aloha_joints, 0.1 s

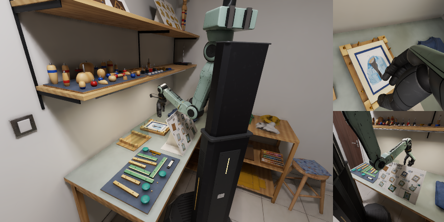R joints -30 9 104 -12 -98 36, 505 224 184, -29 5 -96, 94 -15 -30, 31, tips 20 31 149, 31 81 150, 9 81 150, -13 48 80. Torso joints 820. Base. Camera -735 521 741, 89 -26 -38, -27 -96 3
[-0.518, 0.157, 1.823, -0.214, -1.702, 0.621, 0.27, 0.020, 0.031, 0.149, 0.031, 0.081, 0.150, 0.009, 0.081, 0.150, -0.013, 0.048, 0.080, 0.820, 0.000, 0.000, 0.000]

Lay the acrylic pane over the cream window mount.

[-0.641, 0.079, 1.968, -0.225, -1.686, 0.515, 0.27, 0.020, 0.031, 0.149, 0.031, 0.081, 0.150, 0.009, 0.081, 0.150, -0.013, 0.048, 0.080, 0.820, 0.000, 0.000, 0.000]
